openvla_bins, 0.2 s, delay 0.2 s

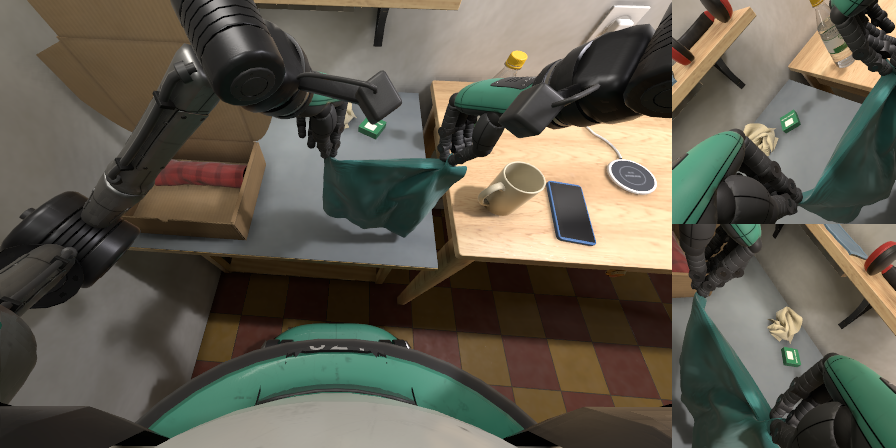R 171 -99 373, 0 46 89, -43 -80 41, 0, tips 16 43 121, 20 55 126, 5 40 122, -13 47 121, -28 49 109. L -12 -113 381, 0 45 89, -42 81 -41, 0, tips 13 -43 125, 23 -47 125, 5 -51 126, -13 -47 122, -28 -49 110. Base. Head 0 55. Camera 543, 0 -46 -89

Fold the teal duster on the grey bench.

128 130 133 126 126 124 1 128 128 128 128 128 128 128 128 128 128 128 128 128 128 128 129 130 134 126 128 130 0 128 128 128 128 128 128 128 128 128 128 128 128 128 128 128 128 128 128 128 128
